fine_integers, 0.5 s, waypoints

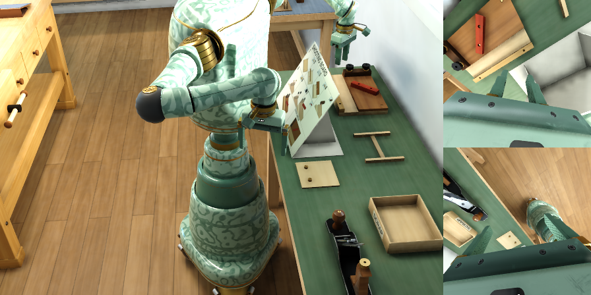R 329 -380 298, -1 0 -100, -99 -15 1, 110. L 332 379 220, 0 0 -100, -28 -96 0, 39. Base. Camera 796 -1442 1157, -40 70 -59, 88 46 -4
32893,-37984,29816,23795,-20386,-140,11000,33209,37874,21996,31084,-4405,2,3914,0,0,0

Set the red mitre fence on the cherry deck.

done
